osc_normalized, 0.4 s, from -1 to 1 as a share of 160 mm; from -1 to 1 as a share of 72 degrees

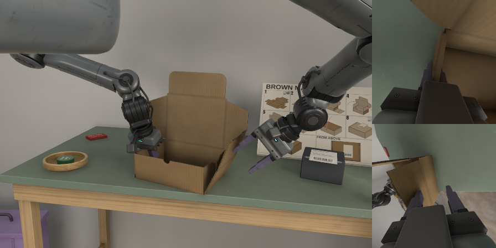R 527 -181 97, -3 72 -69, 3 -69 -72, 60. L 528 135 27, 43 2 -90, 5 -100 0, 13. Base. Camera -244 -423 376, 85 48 -23, 49 -87 2

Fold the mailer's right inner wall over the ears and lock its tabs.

[-0.018, 0.469, 0.019, -0.027, -0.002, -0.002, -0.27, 0.000, 0.000, 0.000, 0.000, 0.000, 0.000, 1.00, 0.000, 0.000, 0.000]
